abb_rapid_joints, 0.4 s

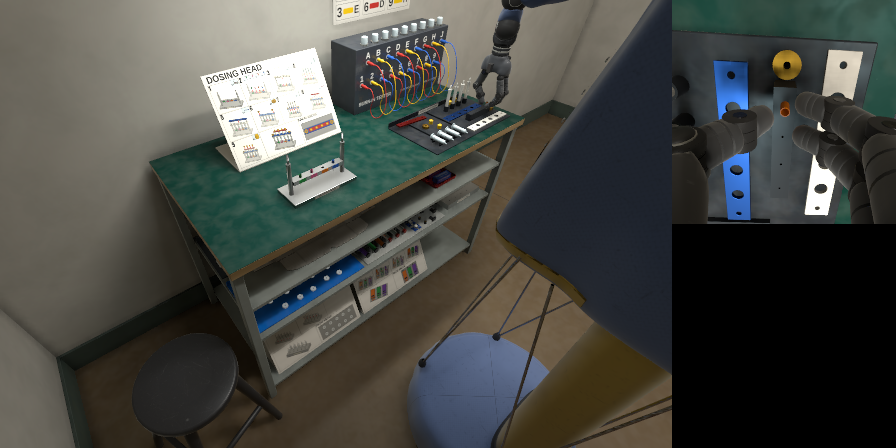R joints 115 69 -130 104 -72 4 -58, 658 -585 855, -1 0 -100, -100 0 1, 16, tips 0 -20 177, 15 18 178, -15 19 178. Torso joints 672. Base. Camera -54 722 1474, 58 -45 -68, -62 -79 -1
MoveAbsJ [114.6,69.1,-130.1,103.9,-72.0,4.0,-57.8], vmax, fine, tool0;
g_MoveTo 16.1;
Set_thumb [0.0,-20.2,176.7];
Set_index [15.2,18.4,177.8];
Set_middle [-15.2,18.5,177.7];
Set_torso [671.6];
Set_base [0.0,0.0,0.0];

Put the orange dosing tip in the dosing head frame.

MoveAbsJ [114.5,69.2,-130.1,103.9,-71.7,3.9,-57.8], vmax, fine, tool0;
g_MoveTo 10.6;
Set_thumb [0.0,-16.2,175.7];
Set_index [15.2,14.4,176.8];
Set_middle [-15.2,18.4,177.8];
